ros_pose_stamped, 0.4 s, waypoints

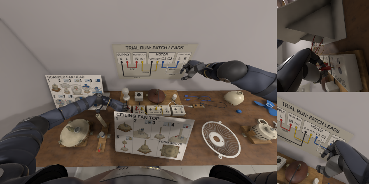R 539 -250 375, 30 26 -92, 95 0 31, 14, tips 15 26 125, 15 68 126, 6 43 74, -10 41 66, -22 39 59. L 498 91 83, 46 -62 -64, 76 64 -7, 0, tips 15 -37 124, 16 -58 125, 7 -45 63, -10 -43 56, -22 -42 51. Base. Head 0 50. Camera 127 0 714, 64 0 -76, 0 -100 0
right_pose: {position: {x: 0.5389, y: -0.2501, z: 0.3747}, orientation: {x: 0.679, y: 0.706, z: 0.201, w: 0.017}}
right_gripper: {position: 0.0142}
right_thumb: {thumb_x: 0.0154, thumb_y: 0.0264, thumb_z: 0.1247}
right_index: {index_x: 0.0150, index_y: 0.0681, index_z: 0.1259}
right_middle: {middle_x: 0.0060, middle_y: 0.0432, middle_z: 0.0738}
right_ring: {ring_x: -0.0103, ring_y: 0.0406, ring_z: 0.0658}
right_little: {little_x: -0.0217, little_y: 0.0393, little_z: 0.0593}
left_pose: {position: {x: 0.4982, y: 0.0908, z: 0.0826}, orientation: {x: 0.369, y: 0.827, z: -0.207, w: 0.371}}
left_gripper: {position: 0.0001}
left_thumb: {thumb_x: 0.0148, thumb_y: -0.0366, thumb_z: 0.1242}
left_index: {index_x: 0.0158, index_y: -0.0585, index_z: 0.1251}
left_middle: {middle_x: 0.0067, middle_y: -0.0449, middle_z: 0.0626}
left_ring: {ring_x: -0.0103, ring_y: -0.0429, ring_z: 0.0561}
left_little: {little_x: -0.0220, little_y: -0.0420, little_z: 0.0506}
base: {forward: 0.0000, left: 0.0000, turn_left: 0.000}
head: {pan: 0.001, tilt: 0.871}

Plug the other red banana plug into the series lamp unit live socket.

right_pose: {position: {x: 0.5397, y: -0.2502, z: 0.3748}, orientation: {x: 0.680, y: 0.706, z: 0.198, w: 0.016}}
right_gripper: {position: 0.0154}
right_thumb: {thumb_x: 0.0152, thumb_y: 0.0265, thumb_z: 0.1247}
right_index: {index_x: 0.0148, index_y: 0.0676, index_z: 0.1258}
right_middle: {middle_x: 0.0059, middle_y: 0.0434, middle_z: 0.0741}
right_ring: {ring_x: -0.0103, ring_y: 0.0399, ring_z: 0.0662}
right_little: {little_x: -0.0215, little_y: 0.0388, little_z: 0.0593}
left_pose: {position: {x: 0.4993, y: 0.0908, z: 0.0794}, orientation: {x: 0.369, y: 0.827, z: -0.206, w: 0.370}}
left_gripper: {position: 0.0000}
left_thumb: {thumb_x: 0.0178, thumb_y: -0.0596, thumb_z: 0.1142}
left_index: {index_x: 0.0198, index_y: -0.0345, index_z: 0.1141}
left_middle: {middle_x: 0.0066, middle_y: -0.0449, middle_z: 0.0636}
left_ring: {ring_x: -0.0106, ring_y: -0.0424, ring_z: 0.0558}
left_little: {little_x: -0.0220, little_y: -0.0420, little_z: 0.0516}
base: {forward: 0.0005, left: 0.0000, turn_left: 0.001}
head: {pan: 0.001, tilt: 0.870}
